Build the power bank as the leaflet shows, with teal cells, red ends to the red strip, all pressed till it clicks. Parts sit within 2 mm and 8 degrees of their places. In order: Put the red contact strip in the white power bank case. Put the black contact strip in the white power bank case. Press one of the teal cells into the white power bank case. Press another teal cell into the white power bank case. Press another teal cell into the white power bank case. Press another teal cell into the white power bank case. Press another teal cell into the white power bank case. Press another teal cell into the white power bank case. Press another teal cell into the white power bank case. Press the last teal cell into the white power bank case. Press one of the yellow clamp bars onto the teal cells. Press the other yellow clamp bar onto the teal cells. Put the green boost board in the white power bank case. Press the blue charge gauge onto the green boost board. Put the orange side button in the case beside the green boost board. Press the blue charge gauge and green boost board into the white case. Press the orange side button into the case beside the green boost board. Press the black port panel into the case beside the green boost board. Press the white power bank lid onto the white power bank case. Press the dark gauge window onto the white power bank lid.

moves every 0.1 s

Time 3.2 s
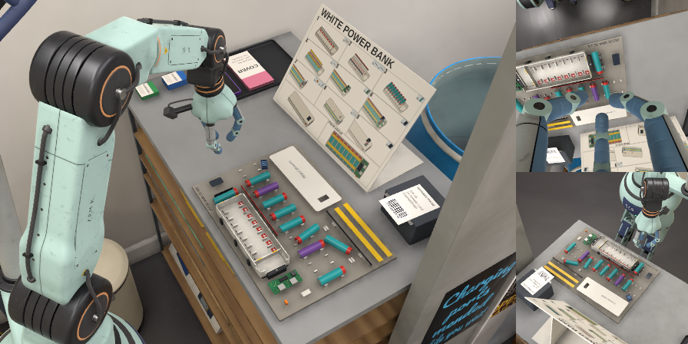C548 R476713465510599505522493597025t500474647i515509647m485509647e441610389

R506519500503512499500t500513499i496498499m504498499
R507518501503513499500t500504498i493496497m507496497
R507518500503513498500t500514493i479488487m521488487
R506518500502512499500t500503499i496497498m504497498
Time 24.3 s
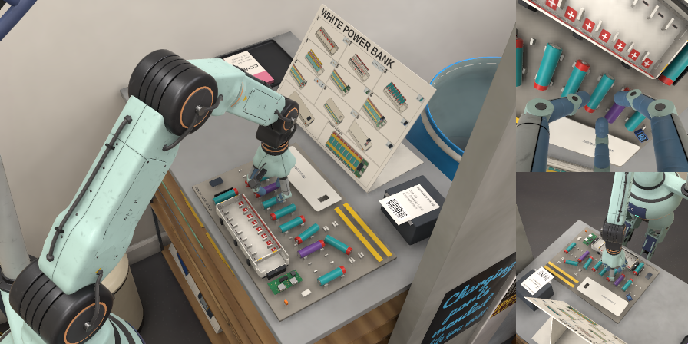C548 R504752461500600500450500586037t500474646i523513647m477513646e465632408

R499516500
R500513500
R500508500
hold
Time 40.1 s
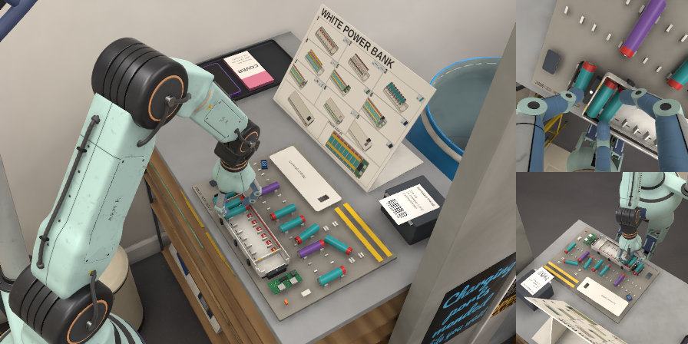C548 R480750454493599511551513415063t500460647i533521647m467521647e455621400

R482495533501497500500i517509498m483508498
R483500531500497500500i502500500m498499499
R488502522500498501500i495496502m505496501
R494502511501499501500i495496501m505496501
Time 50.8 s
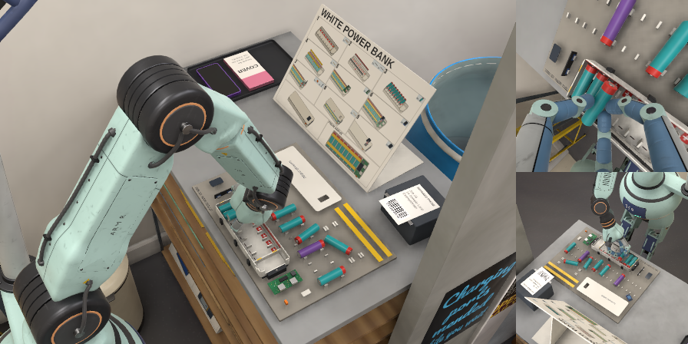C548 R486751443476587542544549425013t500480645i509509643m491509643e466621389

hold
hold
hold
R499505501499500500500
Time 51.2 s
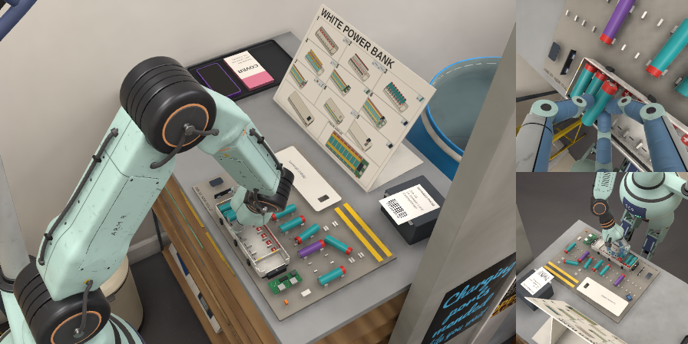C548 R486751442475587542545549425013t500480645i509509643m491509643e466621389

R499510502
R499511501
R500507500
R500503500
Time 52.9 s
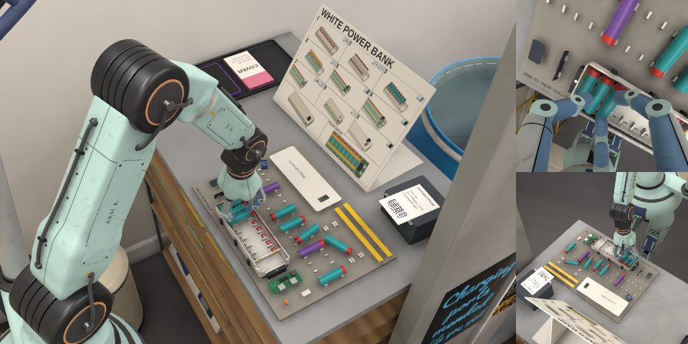C548 R484750447493599511550514414032t500478647i522511647m478511647e457619396

R500508499i497499499
R500508500i497500499m503500499
R500508501
R500508501i498500500m503501500
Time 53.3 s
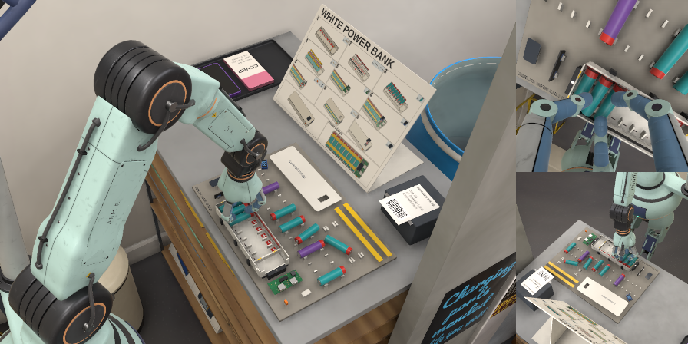C548 R484751447493599511550513414029t500478647i520510646m479510646e457620397

hold
Ri498501501
Rm504502501
Ri497502501
R501503501t500496500i502505501m500505501
R504495500500500500500m500506501
R514489498499500499500i503505501m499506501
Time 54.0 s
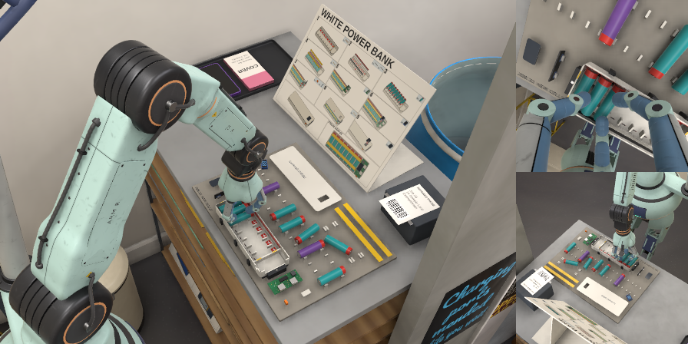C548 R485751447493599511550513414033t500475647i520513647m480513647e457620397

R528488494497500498500i503501500m498501500
R539492491496500498500i502499500m498499500
R544497491496500498500m498498500
R545500491495500497500
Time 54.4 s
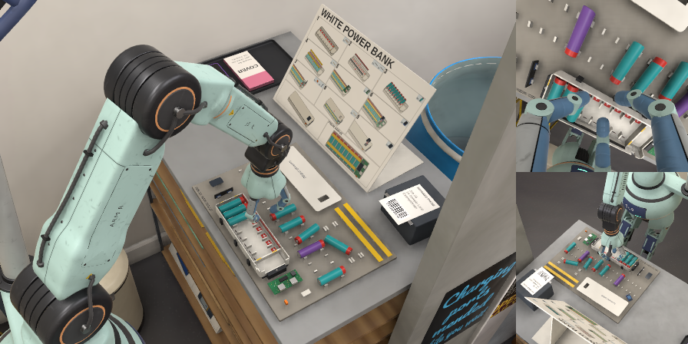C548 R500747444496600506550507414037t500474647i523514647m478514647e462622396

R544502491495500496500
R535505493496500497500
R522511495
R511511498499500499500
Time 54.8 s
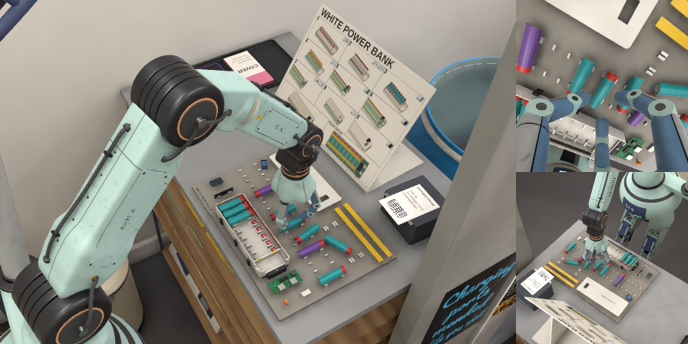C548 R515750441499600500550501414037t500474647i523513647m477513647e469627398

hold
R501501500
hold
hold
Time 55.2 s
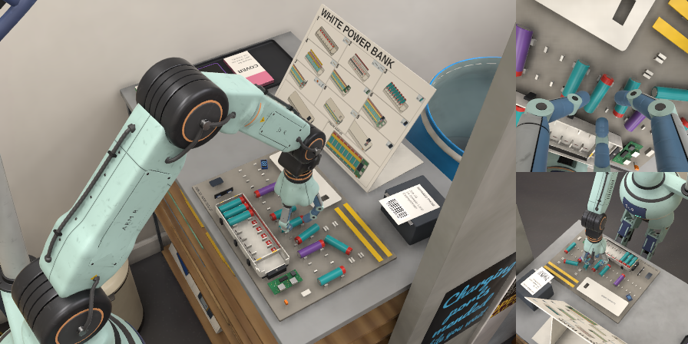C548 R516751441499600500550500414037t500474647i523513647m477513647e470628398

R499507500
R499514500500500499500
R500516501
R500513501
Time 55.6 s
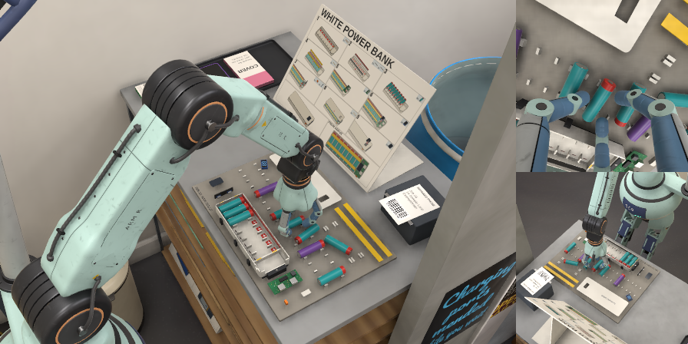C548 R516756441500600500550500414037t500474647i523513647m477513647e471630400

R500507500
hold
hold
hold
Rt500512500i489494500m511494500
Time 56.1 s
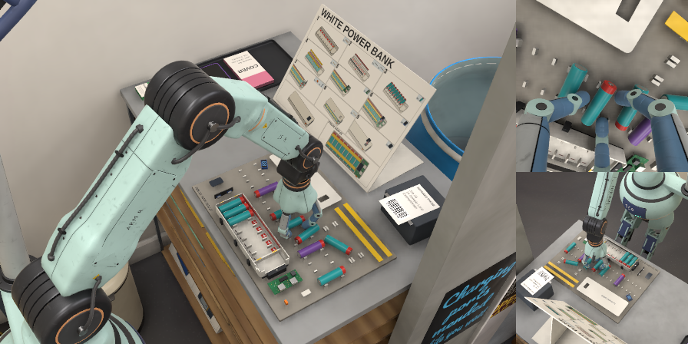C548 R516757441500600500550500414036t500474647i523513647m477513647e472631400

hold
Rt500507499i494497499m506497499
R500501500t500502497i498497497m503497497
Rt500506495i494495494m506494494
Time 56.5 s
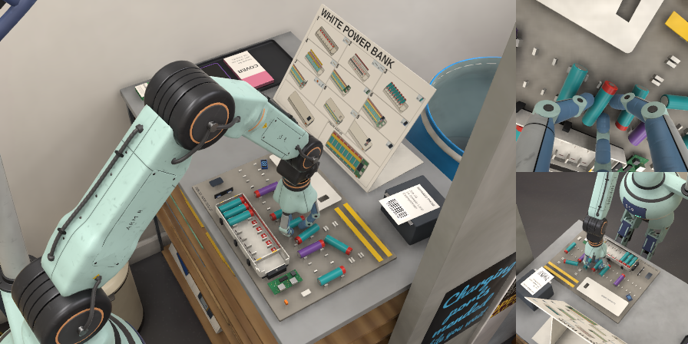C548 R516758441500600500550500414022t500480647i515510646m485510646e472631400

Rt500509495i490493493m510492493
R500499500
R500498500t500511496i493494497m507494496
R500491500
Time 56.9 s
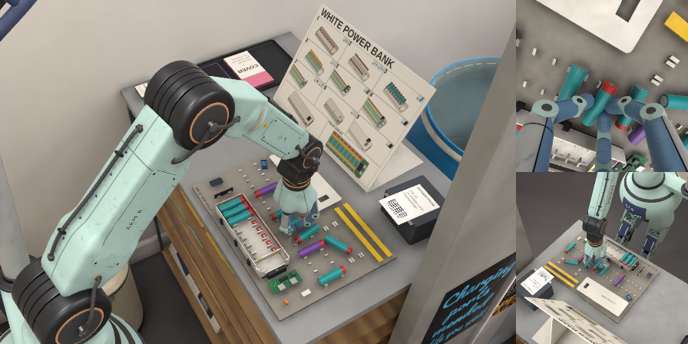C548 R516757441500600500550500414013t500480646i509509643m491509643e472631400

R499479500
R493474499503500502500i496494497
R483477497508500505500
R476485496512500507500
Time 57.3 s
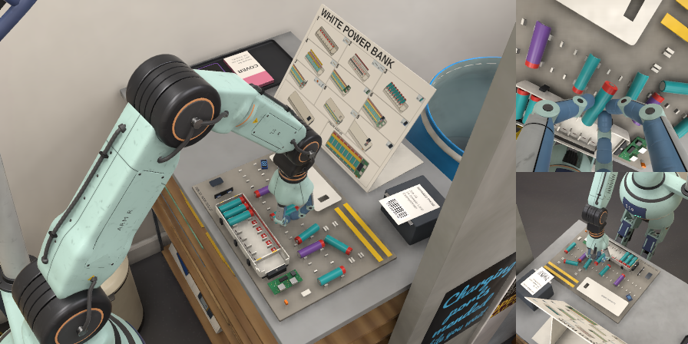C548 R511747440496600508550509414013t500481646i508509643m492509643e467625395

R473494496513500508500
R471500496514499509500
R471501495515499509500
R472501495514500508500
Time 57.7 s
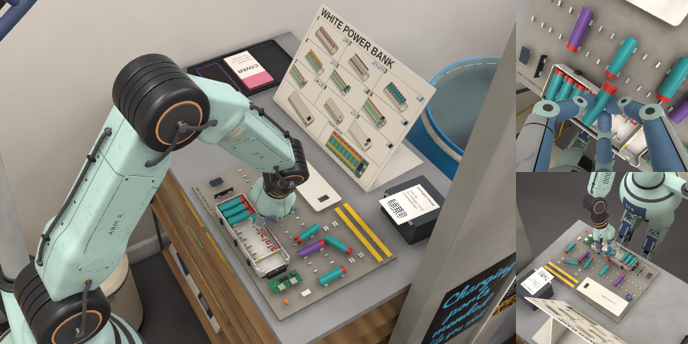C548 R498746439484595528548533419013t500481646i508509643m492509643e464620389

R472502496514500508500
R477507497512500507500
R486513498508500505500
R493514499
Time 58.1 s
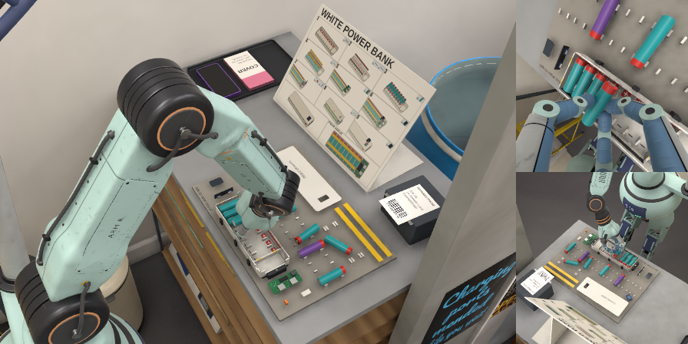C548 R489750438476588541545548424013t500481646i508509643m492509643e466620387

R497507499501500501500
hold
R500500500
hold
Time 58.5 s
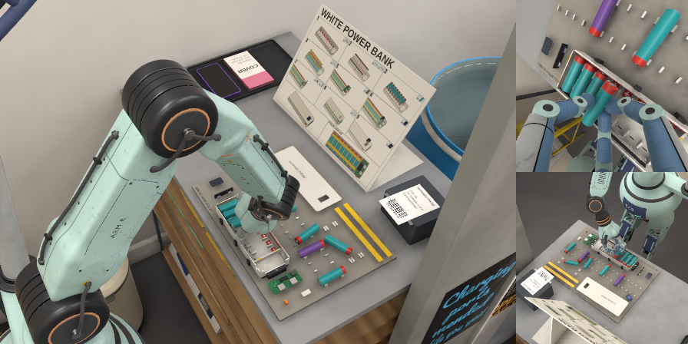C548 R489751438476588542544548424013t500481646i508509643m492509643e467621387

R500503501
R499507501501499500500
R499510501501499499500i496493496m503493497
R500509500
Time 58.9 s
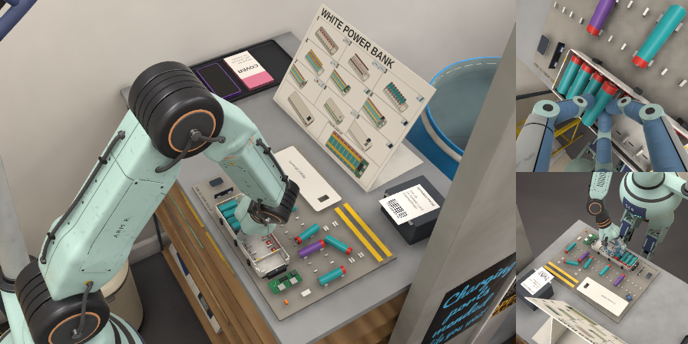C548 R489754438476587542545549425013t500481646i508509643m492509643e469623388

R500505500
R500502500
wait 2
Rt500505498i498496499m501497499
Rt500501500i500500501m501500500
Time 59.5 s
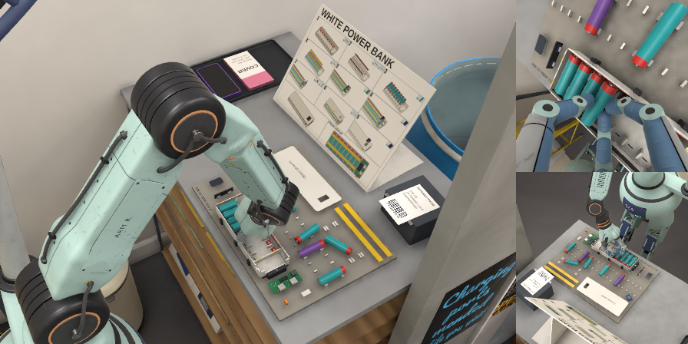C548 R489755438476587542545549425013t500480646i508509643m492509643e470623389

Rt500498500i502501500m498501500
hold
hold
hold
R499497501497500499500
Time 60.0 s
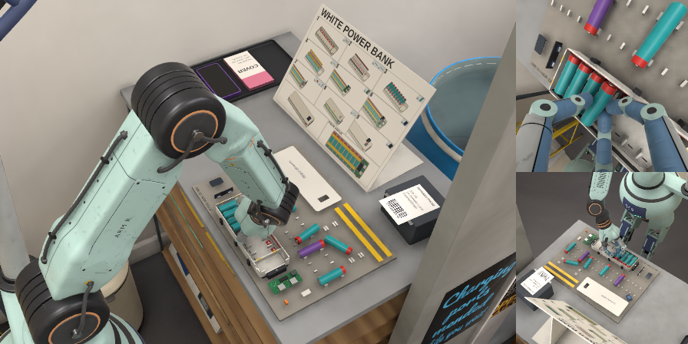C548 R489755438476588542545548425016t500478647i509510642m491509642e470623389

R499489501491500496500i502501501m498501501
R497485503487500494500t500501500
R495487508485500492500
R495492511485500492500i504500502m496500502
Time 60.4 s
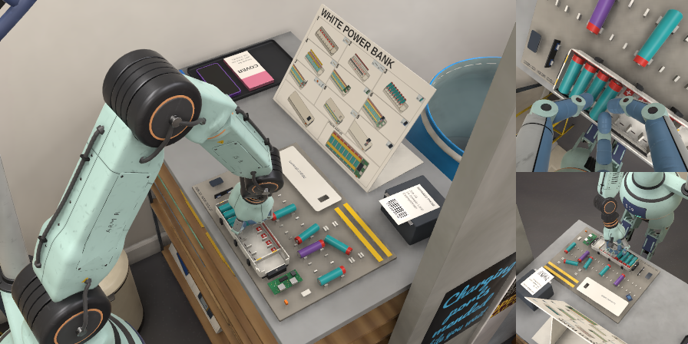C548 R487750440485596524550528418018t500479646i511510643m489510643e461619390

R495495512485501492500t500499500i506501503m494501503
R496499509489501494500t500499500i507501503m494501503
R498504504m495501502
R500507500i503500501
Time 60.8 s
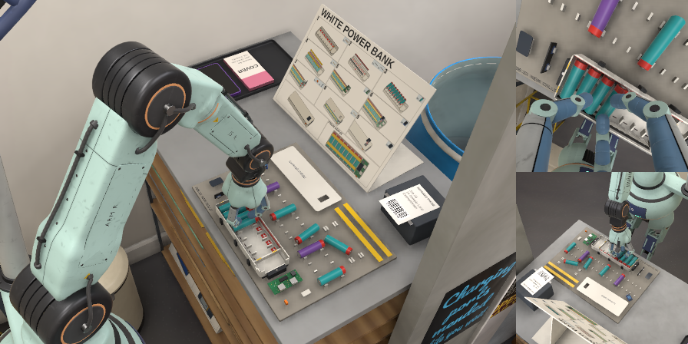C548 R486750442492599512550515415025t500478646i517510646m483510646e458619394

R501507499499500500500
R500508500i503501501m497501501
R499508501
R500507500i504502501m497502501
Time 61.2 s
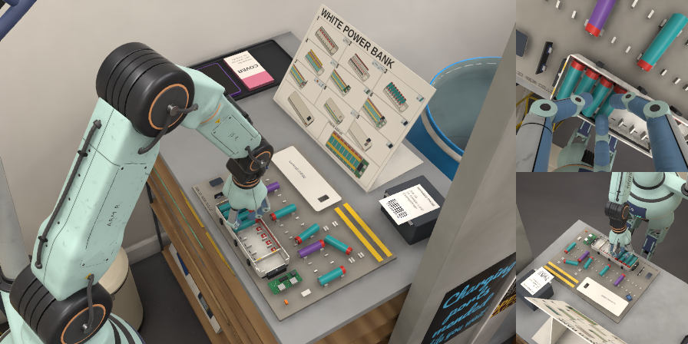C548 R487752442493599511550513415025t500478646i517510645m483510645e458619395

R500507500i504502502m497502502
Ri505503503m496503503
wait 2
R503497498t500495500i511506504m491506504
R509489493500500500500i512507504m489507504
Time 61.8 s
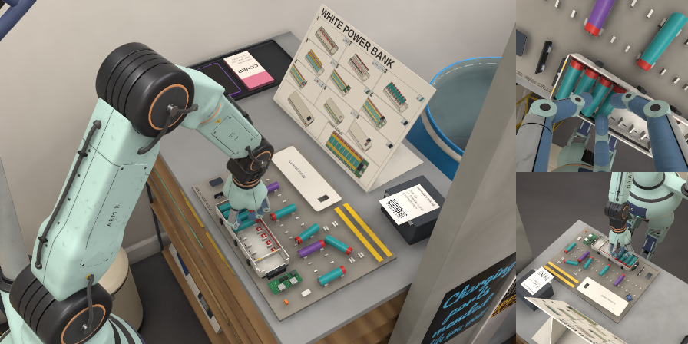C548 R487751442492599511550513415030t500477647i520511647m480511647e458619395

R522487484499500499500t500497500i508504501m494504501
R533491474498500499500i499500499m500500499
R539496470498500499500i496498498m503498498
R541499469497500498500
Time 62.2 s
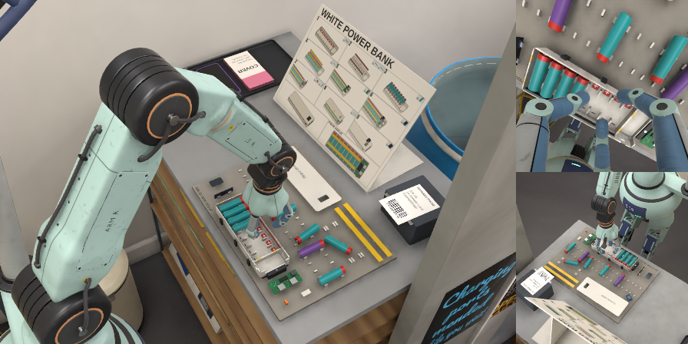C548 R500747432494599509551511414040t500474647i525514647m475514647e461618389

R541500469496500498500
R542500469496500497500
R541500469497500497500
R541500469497500498500
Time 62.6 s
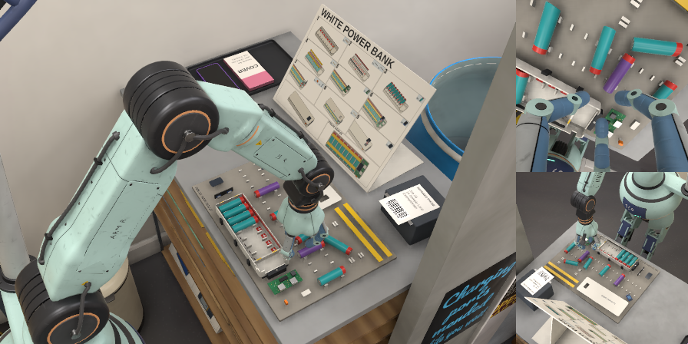C548 R518747419497600505551506414038t500474647i523513646m477513646e469621386

R540501470497500498500
R538503471497500497500
R527508479497500498500
R517512488
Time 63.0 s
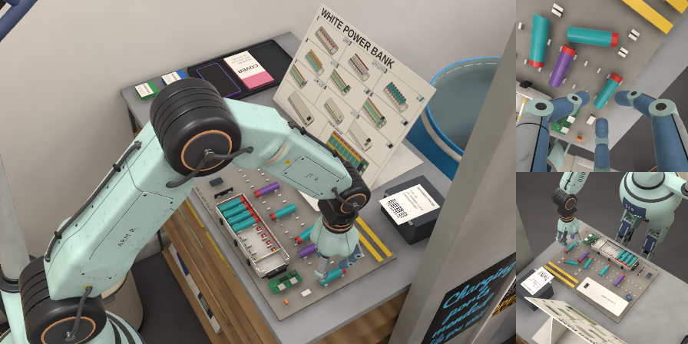C548 R534749407499600501551501414038t500474647i523513646m477513646e476626383

R508509495499500499500
hold
hold
hold
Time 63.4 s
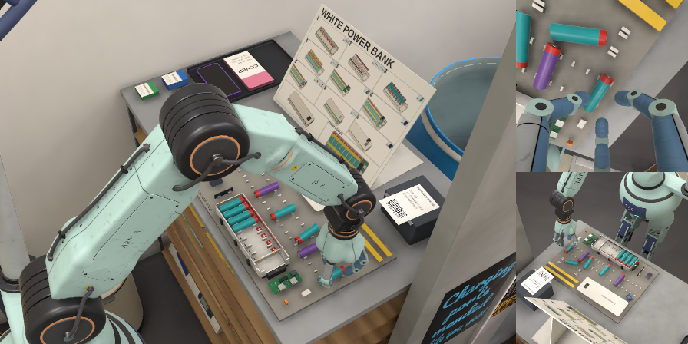C548 R536751406500600500551500414038t500474647i523513646m477513646e478628383

R499507502
R499514502500501500500
R500516501
R500513501
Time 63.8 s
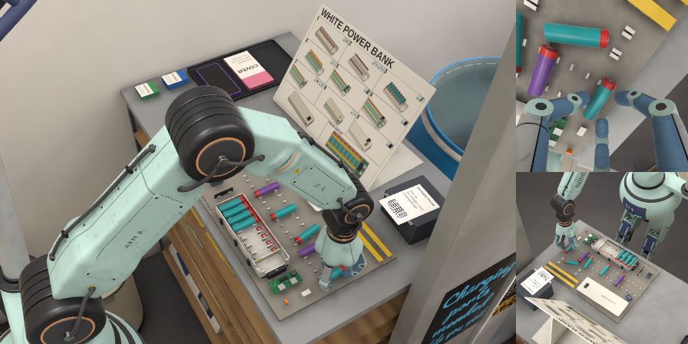C548 R536756406500600500550500414038t500474647i523513646m477513646e480630384

R499508501
R500502500
hold
hold
Rt500506500i495497500m505497500
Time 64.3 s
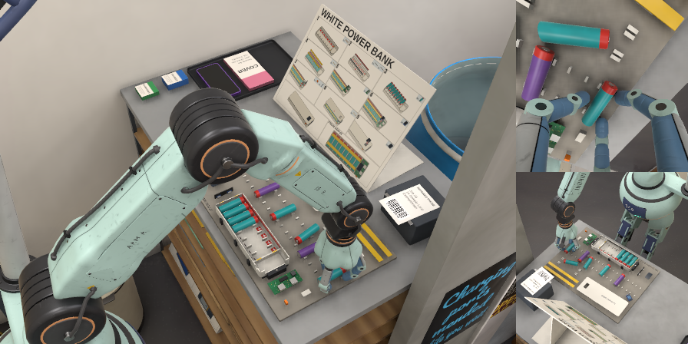C548 R536758407500600500550500414037t500474647i523513646m477513646e481631384

Rt500512500i490494500m510494500
Rt500512500i490494500m510494500
Rt500500499i499499499m502499499
Rt500503496i496496495m505496495
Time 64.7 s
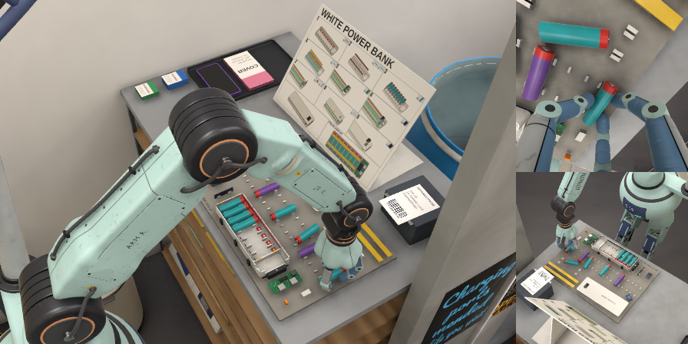C548 R536757406500600500550500414026t500480647i517512647m482512647e481631384

Rt500508494i491492493m509492493
Ri489492494m511492494
R500499501t500509497
R500495500
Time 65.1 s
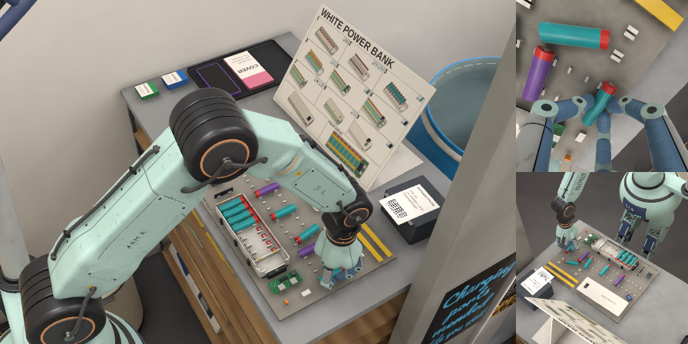C548 R536757407500600500550500414015t500480646i510509643m490509643e481631384

R499483501t500510496i495494497m505494497
R494472503501500501500
R479474511506500503500
R465484521510500506500
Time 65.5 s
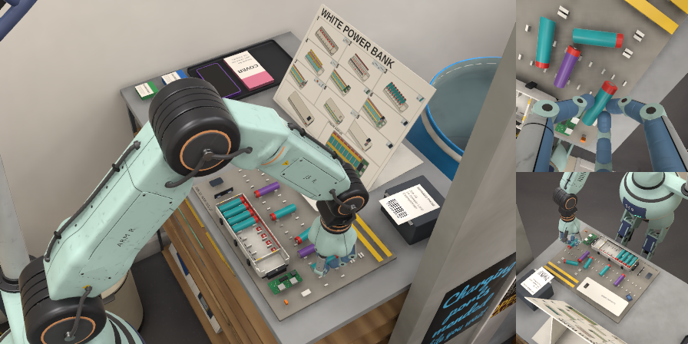C548 R530747410497600506550507414014t500481646i509509643m491509643e475625382

R457493526513500508500
R454498528514500508500
R454500528514499508500
R453501529515499509500
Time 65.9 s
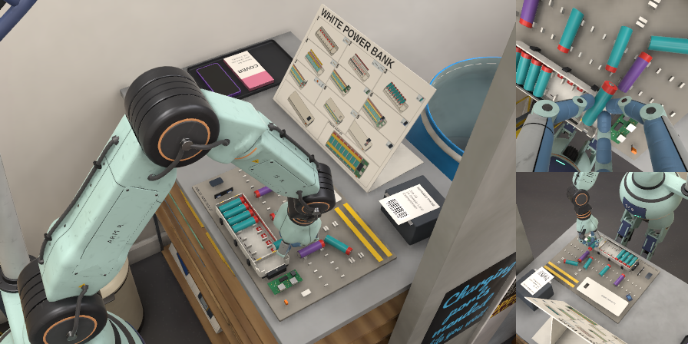C548 R509746422486596525549529418014t500481646i509509643m491509643e468620382

R454502528515500509500
R457503526514500508500
R468510519510500506500
R481516511506500504500
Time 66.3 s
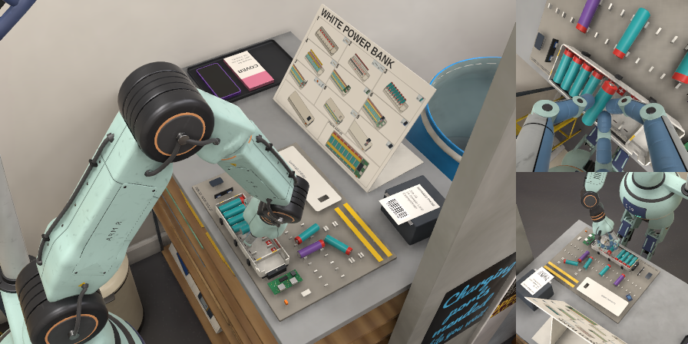C548 R493749432477588540545547424014t500481646i509509643m491509643e467619384

R492512505
R498504502
hold
hold
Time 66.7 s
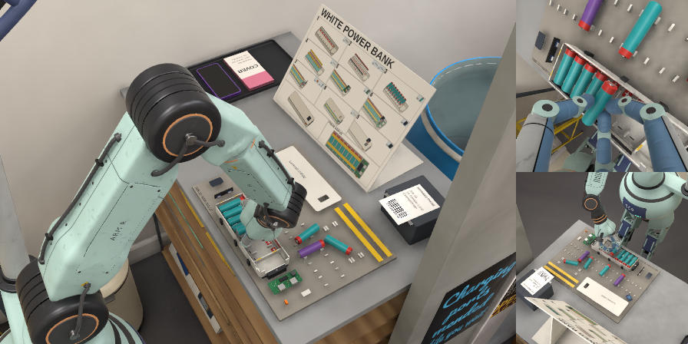C548 R492751433476588541544548424014t500481646i509509643m491509643e468621385

R499505500
R499510501501500501500
R499510501
R500507500
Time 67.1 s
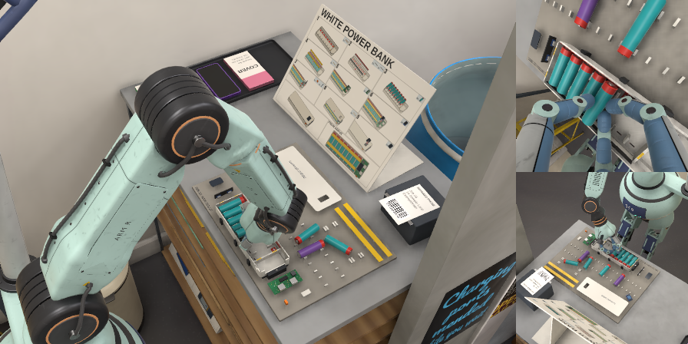C548 R491754433475587542544549425014t500481646i509509643m491509643e471623386

R500503500
hold
hold
R500502500499500500500i497495498m502495498
Rt500504498i502498500m498498500
